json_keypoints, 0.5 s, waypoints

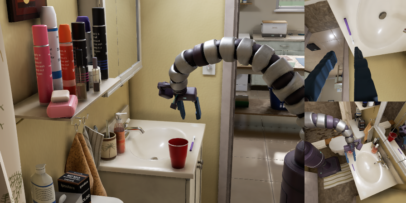R 577 -346 186, -5 -54 -84, 100 -6 -2, 57. Camera 341 1406 800, 21 -93 -29, -98 -22 -2
{"arm": {"points": [582.6, -281.8, 286.5, 538.0, -344.2, 186.4, 615.2, -348.8, 184.8]}}

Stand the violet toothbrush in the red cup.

{"arm": {"points": [514.5, -453.8, 214.4, 536.1, -468.8, 95.7, 572.8, -467.4, 108.6]}}
